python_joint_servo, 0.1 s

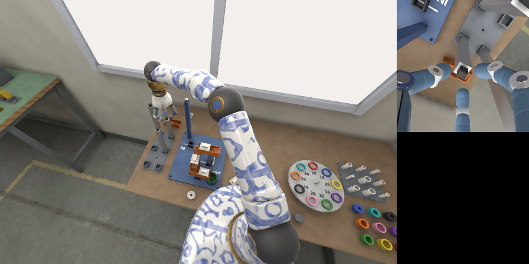R joints -29 60 43 56 -38 76 -25, 475 448 207, 0 0 -100, 1 100 0, 33, tips 0 -25 147, 21 13 146, -22 12 146. Torso joints 581. Base. Camera 10 168 814, 55 13 -82, 24 -97 0
arm.servo_j([-0.501, 1.044, 0.755, 0.975, -0.661, 1.327, -0.439])
arm.gripper.move(0.033)
arm.move_thumb(0.000, -0.025, 0.147)
arm.move_index(0.021, 0.013, 0.146)
arm.move_middle(-0.022, 0.012, 0.146)
torso.move(0.581)
base.move(0.000, 0.000, 0.000)

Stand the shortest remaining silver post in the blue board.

arm.servo_j([-0.500, 1.064, 0.743, 0.995, -0.668, 1.289, -0.432])
arm.move_thumb(0.000, -0.024, 0.146)
arm.move_middle(-0.021, 0.012, 0.146)
